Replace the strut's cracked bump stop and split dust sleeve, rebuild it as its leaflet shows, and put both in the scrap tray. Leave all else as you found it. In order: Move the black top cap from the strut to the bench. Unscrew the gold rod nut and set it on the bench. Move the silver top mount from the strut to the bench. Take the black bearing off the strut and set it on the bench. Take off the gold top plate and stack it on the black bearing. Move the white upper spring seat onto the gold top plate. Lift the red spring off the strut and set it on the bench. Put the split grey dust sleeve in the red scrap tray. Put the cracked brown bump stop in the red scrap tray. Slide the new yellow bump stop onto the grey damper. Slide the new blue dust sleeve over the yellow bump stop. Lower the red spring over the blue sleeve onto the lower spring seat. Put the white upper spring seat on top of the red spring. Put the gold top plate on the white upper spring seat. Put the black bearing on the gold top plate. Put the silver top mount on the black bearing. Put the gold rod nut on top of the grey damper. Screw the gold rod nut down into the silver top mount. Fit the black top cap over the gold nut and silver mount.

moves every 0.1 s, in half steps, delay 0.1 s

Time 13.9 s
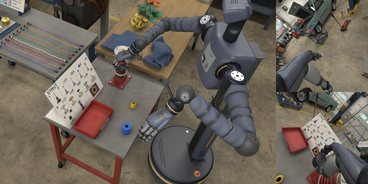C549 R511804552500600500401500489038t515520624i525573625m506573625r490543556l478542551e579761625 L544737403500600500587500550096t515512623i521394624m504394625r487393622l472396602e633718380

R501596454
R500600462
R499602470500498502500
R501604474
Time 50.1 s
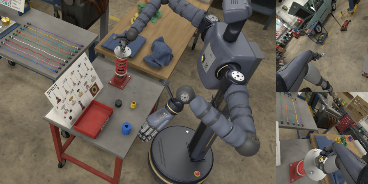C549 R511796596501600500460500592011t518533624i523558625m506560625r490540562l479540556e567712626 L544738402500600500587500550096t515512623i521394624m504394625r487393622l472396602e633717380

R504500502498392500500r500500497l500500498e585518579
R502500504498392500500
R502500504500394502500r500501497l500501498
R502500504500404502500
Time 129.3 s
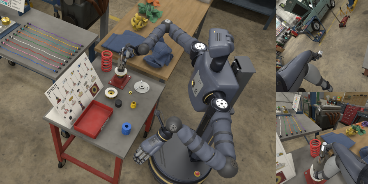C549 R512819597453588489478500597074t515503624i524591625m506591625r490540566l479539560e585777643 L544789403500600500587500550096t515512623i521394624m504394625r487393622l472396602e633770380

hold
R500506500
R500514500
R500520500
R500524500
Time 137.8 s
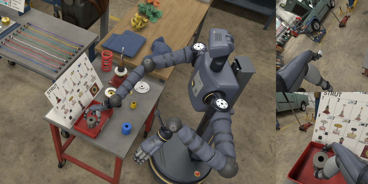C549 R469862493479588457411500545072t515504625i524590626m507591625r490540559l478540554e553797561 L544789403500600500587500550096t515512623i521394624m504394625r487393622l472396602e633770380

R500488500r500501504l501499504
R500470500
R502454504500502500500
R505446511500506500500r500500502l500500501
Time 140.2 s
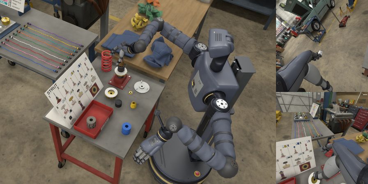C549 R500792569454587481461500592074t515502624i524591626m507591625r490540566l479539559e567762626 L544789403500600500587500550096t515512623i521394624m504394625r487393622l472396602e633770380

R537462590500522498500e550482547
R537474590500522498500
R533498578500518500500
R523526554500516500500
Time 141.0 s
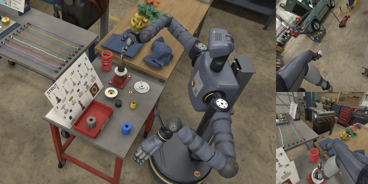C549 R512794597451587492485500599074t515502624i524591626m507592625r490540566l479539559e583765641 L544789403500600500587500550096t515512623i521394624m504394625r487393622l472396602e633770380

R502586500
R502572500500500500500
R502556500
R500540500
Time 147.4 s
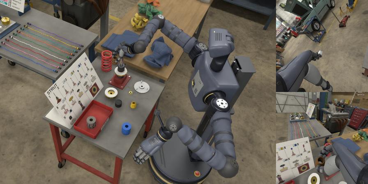C549 R499795565454587483465500594026t514523624i524564625m506566626r490542556l478542551e564757622 L544789403500600500587500550096t515512623i521394624m504394625r487393622l472396602e633769380

R469568427500484500500e465532450
R471570429498484502500e467548451
R471572429498484502500e471546451
R471572429500484500500
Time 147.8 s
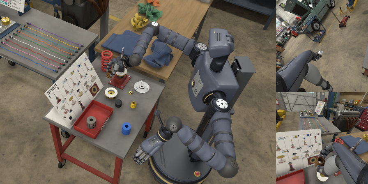C549 R492810549456587477454500589026t515523624i524564625m506566626r490543556l478542551e557764610 L544789403500600500587500550096t515512623i521394624m504394625r487393622l472396602e633769380

R471570429500484500500
R471572429500484502500
R471572429500484502500e484536442
R471574431500484500500e486534438
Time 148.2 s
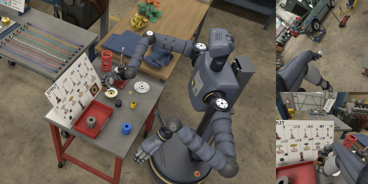C549 R485826532459587472443500582026t515523624i524564625m506566626r490543556l478542551e551773598 L544789403500600500587500550096t515512623i521394624m504394625r487393622l472396602e633769380

R471572431498484500500
R470574433498484500500
R472576435500484502500
R474576439500486502500e504544434
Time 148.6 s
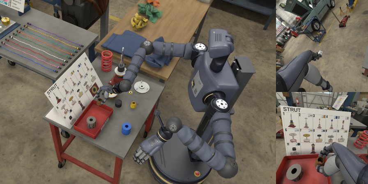C549 R479842517463587467434501575026t515523624i524564625m506566626r490543556l478542551e549782584 L544789403500600500587500550096t515512623i521394624m504394625r487393622l472396602e633770380

R477576446500486502500e508542437
R484570462500488500500e509540449
R492558483e511534471
R496540498500498502500e508524485
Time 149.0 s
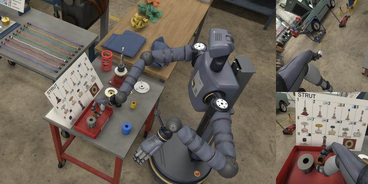C549 R475859505467587464426500568026t515523624i524564625m506566626r490543556l478542551e550792570 L544789403500600500587500550096t515512623i521394624m504394625r487393622l472396602e633770380

R498528502
R500516500
hold
hold
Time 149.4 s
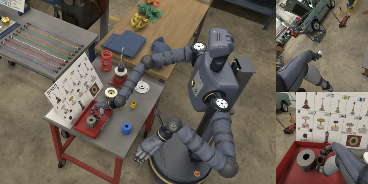C549 R474866504467587463426500567026t515523624i524564625m506566625r490543556l478542551e552796567 L544789403500600500587500550096t515512623i521394624m504394625r487393622l472396602e633769380

hold
Rt499510498i499495499m500495499
Rt500503500i500498500m500498500
Rt500499500i500501500m500501500
Rt500498500i500502500m500502500
Rt500497500i500504500m500504500
Rt500496500i500504500m500505500
Rt499488500i500514500m500512500r500498503l500498504
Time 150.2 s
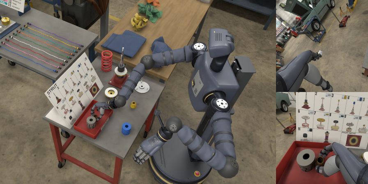C549 R474866504467587463426500567031t516521625i524566626m506568626r490543556l478542551e552796567 L544789403500600500587500550096t515512623i521394624m504394625r487393622l472396602e633769380

Ri500515500m500513500r500499503l500499503
Rt500494499r500498507l501498506
Ri500505499r500500504
Rt500501500r500500504l500500503
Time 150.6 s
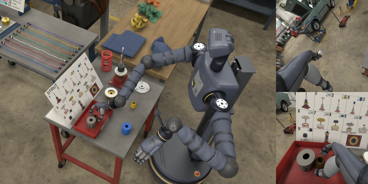C549 R474866504467587463426500567056t515510625i524581626m506581626r490542560l478540554e552796567 L544789403500600500587500550096t515512623i521394624m504394625r487393622l472396602e633769380

Rr500500502l500500502
Rr500500502l500500502
R500496500
R500494500r500499501
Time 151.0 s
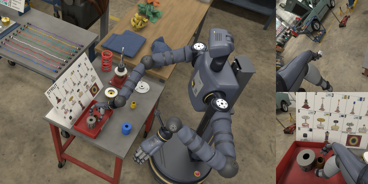C549 R474866504467587463426500567056t515511625i524583625m506583626r490541564l478539559e552796567 L544789403500600500587500550096t515512623i521394624m504394625r487393622l472396602e633769380

R500494502r500499501
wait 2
Rr500500501
hold
R500494500 L500494500
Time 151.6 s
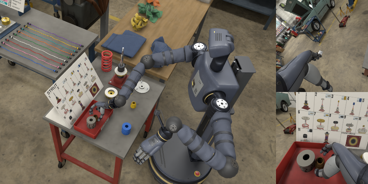C549 R474865504467587463426500567056t515511625i524583625m506583626r490540566l478539559e551795568 L544789403500600500587500550096t515512623i521394624m504394625r487393622l472396602e633769380

R500484500e500484500 L500484500e500484500
R500474500e500470498 L500472502e500470500
R500464500e500462498 L502464502e500462500
R502456500e500458502 L502456500e498460500
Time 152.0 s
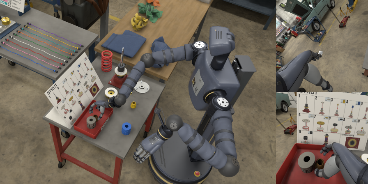C549 R474861504467587463426500567056t515511625i524583625m506583626r490540566l478539559e551792568 L544785403500600500587500550096t515512623i521394624m504394625r487393622l472396602e633766380

R500446500e497452506 L500448500e496456500
R500454500e498458504 L500454500e496460500
R500464500e500466502 L500464500e498468500
R500472500e502470500 L500472500e500470500
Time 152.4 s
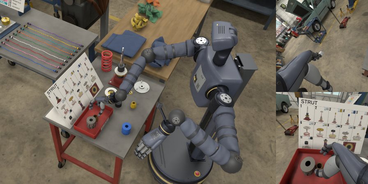C549 R474851504466587463426500567056t515511625i524583625m506583626r490540566l478539559e551783568 L544774403500600500587500550096t515512623i521394624m504394625r487393622l472396602e632757380

R500466500e502466500 L500466500e498466500
R500460500e500460500 L500460500e500460500
R500460502e500460500 L500460502e500460500
R502464500e500462500 L500462502e500460500
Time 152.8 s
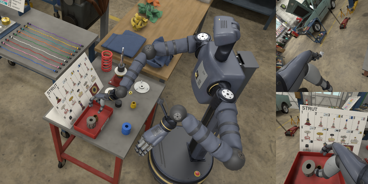C549 R474843504467587463426500567056t515511625i524583625m506583626r490540566l478539559e551775568 L544767403500600500587500550096t515512623i521394624m504394625r487393622l472396602e632750380

R500464500e500464500 L500464500e500462500
R500464500e500466500 L500462500e500466500
R500464500e500464500 L500464500e500464500
R500464500e500464500 L500466500e500464500
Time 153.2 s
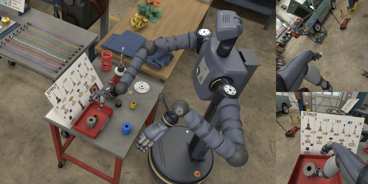C549 R474835504467587463426500567056t515511625i524583625m506583626r490540566l478539559e551767568 L544759403500600500587500550096t515512623i521394624m504394625r487393622l472396602e632742380

R500464500e500466500 L502464500e500466500
R500466500e502466500 L502466500e500466500
R500466500e502464500 L500464500e500462500
R500462500e500462500 L500462500e500460500
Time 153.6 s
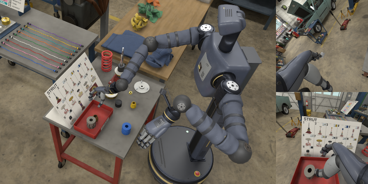C549 R474827504467587463426500567056t515511625i524583625m506583626r490540566l478539559e551759568 L544751403500600500587500550096t515512623i521394624m504394625r487393622l472396602e632734380

R500462500e500462502 L500462502e500464500
R500466502e500466502 L500468502e500468500
R500468502e502468500 L500468500e500468500
R502466500e502464498 L500466500e502462500
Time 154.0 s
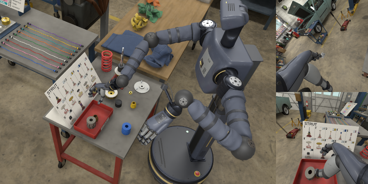C549 R474819504467587463426500567056t515511625i524583625m506583626r490540566l478539559e551751568 L544743403500600500587500550096t515512623i521394624m504394625r487393622l472396602e632726380

R502468500e502462496 L502470500e504458500
R500478500e502472496 L502476500e504468500
R500488500 Le502484500
L500496500
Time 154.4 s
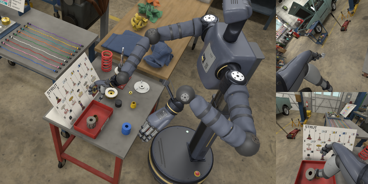C549 R474813504466587463426500567056t515511625i524583625m506583626r490540566l478539559e551744567 L544737403500600500587500550096t515512623i521394624m504394625r487393622l472396602e633718380

hold
hold
hold
R502498502
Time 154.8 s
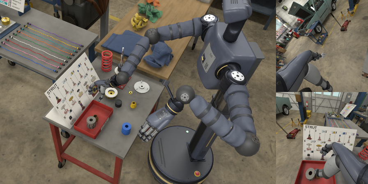C549 R474813504467587463426500567056t515511625i524583625m506583626r490540566l478539559e551744567 L544737403500600500587500550096t515512623i521394624m504394625r487393622l472396602e633718380

R510494505
R523492512500498500500
R542504522500496500500
R561522534500496500500
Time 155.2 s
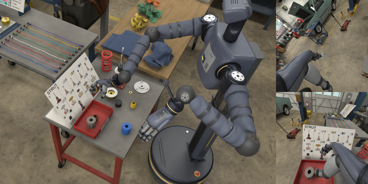C549 R478812506467587463425500566056t515511625i524583625m506583626r490540566l478539559e551743571 L544737402500600500587500550096t515512623i521394624m504394625r487393622l472396602e633718380

R574538539498494500500e506510565
R580546542498494498500e510512563
R580550542500494498500e514520558
R580552542500494500500e517524552 L500500500
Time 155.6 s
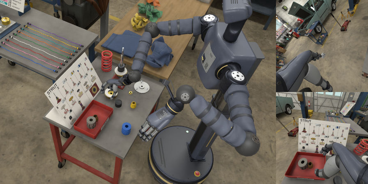C549 R494821515469587461423500563056t515511625i524583625m506583626r490540566l478539559e552745584 L544737403500600500587500550096t515512623i521394624m504394625r487393622l472396602e633718380

R580554540500492500500e527538555
R578554540e537552558
R578554542500494500500e547562557
R576554542500494500500e555562558
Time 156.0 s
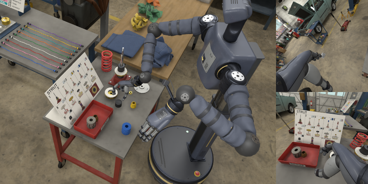C549 R511833523470587460420500560056t515511625i524583625m506583626r490540566l478539559e558753596 L544738403500600500587500550096t515512623i521394624m504394625r487393622l472396602e633718380

R576558540500494500500e555554552
R576560540500494500500e558550546
R571560537500494500500e558546540
R563560532498494500500e557542534
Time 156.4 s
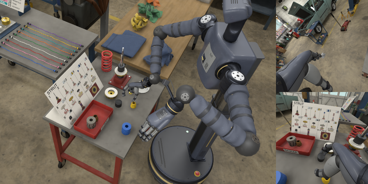C549 R528845532472587459417500556056t515511625i524583625m506583626r490540566l478539559e570766607 L544737403500600500587500550096t515512623i521394624m504394625r487393622l472396602e633718380

R546552525498494500500e548538523
R527540515
R511524507
R504508500
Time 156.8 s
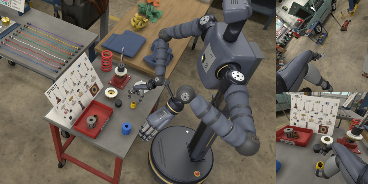C549 R537855537474586457415500553056t515511625i524583625m506583626r490540566l478539559e580774612 L544737403500600500587500550096t515512623i521394624m504394625r487393622l472396602e633718380

hold
hold
hold
R500520500
R498542500e516524483
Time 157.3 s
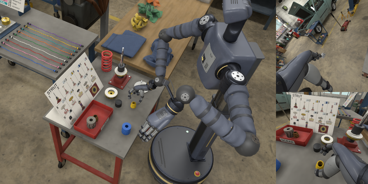C549 R537856537474586457415500553056t515511625i524583625m506583626r490540566l478539559e580774612 L544737403500600500587500550096t515512623i521394624m504394625r487393622l472396602e633718380

R500550500e526532482
R500546500e522528482
R500536500e515522485
R500524502e513516491
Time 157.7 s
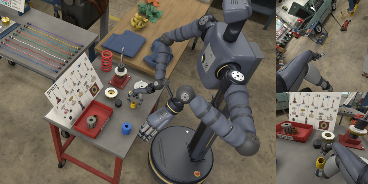C549 R537866537474586457415501553056t515511625i524583625m506583626r490540566l478539559e584780609 L544737403500600500587500550096t515512623i521394624m504394625r487393622l472396602e633718380

Re508508497
R500502500
hold
hold
Rt500504500i500496501m500495500
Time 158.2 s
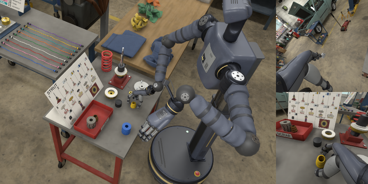C549 R537869537474586457415500553056t515511625i524583625m506583626r490540566l478539559e586782607 L544737403500600500587500550096t515512623i521394624m504394625r487393622l472396602e633718380

Rt500512500i500488501m500487500
Ri500488500
Rt500511500i500487500m500487500
Rt500510499i500487499m500488499
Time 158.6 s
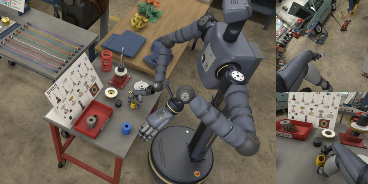C549 R537869537474586457415500553035t515521625i524571626m506571626r490540566l478539559e586782607 L544737403500600500587500550096t515512623i521394624m504394625r487393622l472396602e633718380

Rt500498500i500494500m500499499
Rt500502499i500499499m500497498
Rt500508498i499499499m500496498r500500499
Rt501514498i499497499m500494499r500500497l500500497
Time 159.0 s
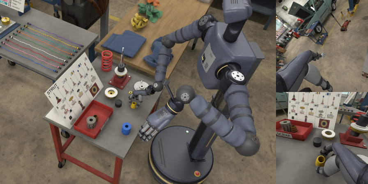C549 R537869537474586457415500553031t515521625i524566625m506568625r490540566l478539559e586782607 L544737403500600500587500550096t515512623i521394624m504394625r487393622l472396602e633718380

Rt501514497i499495499m500494498l501500497
R500498500r500500497
R500488500i499494498m500493497r500500497l501501498
R500472500m499493498l501501498
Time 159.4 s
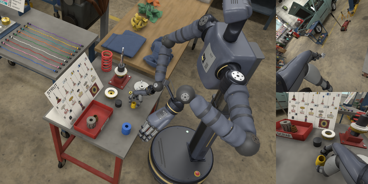C549 R537868537474586457415500553028t516523624i524566626m507568626r490540563l479539556e586782607 L544737403500600500587500550096t515512623i521394624m504394625r487393622l472396602e633718380

R500452502502502500500r500500497l500500498
R498434502r500500497l500500498
R495416508500506500500e487466533
R495404514500508500500r500501497l500501498e484460537
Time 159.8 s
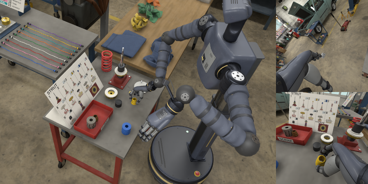C549 R537857537473587458416500554028t516523624i523566625m506567626r491540559l479540554e585779612 L544737403500600500587500550096t515512623i521394624m504394625r487393622l472396602e633718380

R490400521500508500500e488458541
R487402529500508500500e492458543
R484404537500510500500t500512498r499501499l500501499e496454544
R482406542500510500500e498450544
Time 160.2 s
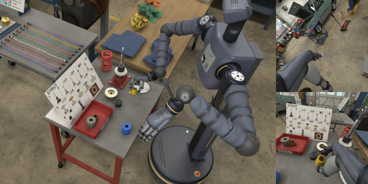C549 R534835543470587460420500560028t516523624i523566625m506567626r491541557l479541552e583770620 L544737403500600500587500550096t515512623i521394624m504394625r487393622l472396602e633718380

R479410548500508500500e502448544
R479414552500508500500i500495499r500501499e507448547
R477416554500508500500e510446545
R474418558500508500500e514444544
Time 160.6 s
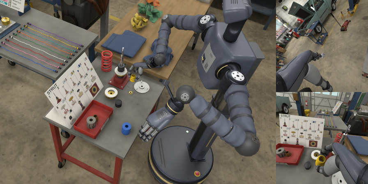C549 R530815554468587462424500565028t515523625i524566625m506567626r490542556l478542551e583758630 L544737403500600500587500550096t515512623i521394624m504394625r487393622l472396602e633718380

R474420562500510500500e520442546
R473424566500510500500e524442543
R473426568500508500500
R471428568500508500500
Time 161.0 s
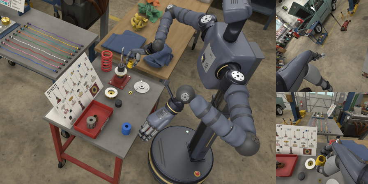C549 R524798568465587464429500570028t515523625i524566625m506567626r490542556l478542551e587746640 L544737403500600500587500550096t515512623i521394624m504394625r487393622l472396602e633718380

R469432571500510500500
R469434573500510500500
R468442577500508500500
R468456575500508502500
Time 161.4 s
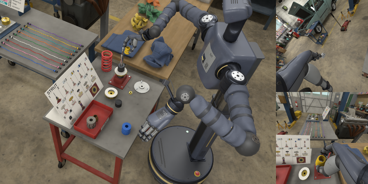C549 R517783583463587467434500575028t515523625i524566625m506567626r490542556l478542551e595735647 L544737403500600500587500550096t515512623i521394624m504394625r487393622l472396602e633718380

R473484566500506502500
R481510550500506500500
R489532529
R493542511500504500500
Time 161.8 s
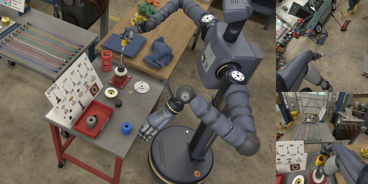C549 R512781596461587468437500578028t515523625i524566625m506567626r490542556l478542551e601731651 L544737403500600500587500550096t515512623i521394624m504394625r487393622l472396602e633718380

R498530502
hold
hold
hold
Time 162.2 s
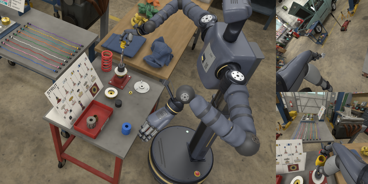C549 R511787597461587469438500579028t515523625i524566625m506567626r490542556l478542551e601733650 L544737403500600500587500550096t515512623i521394624m504394625r487393622l472396602e633718380

hold
R498514500503500494500
R498532498505500490500e479506490
R498550496505500492500
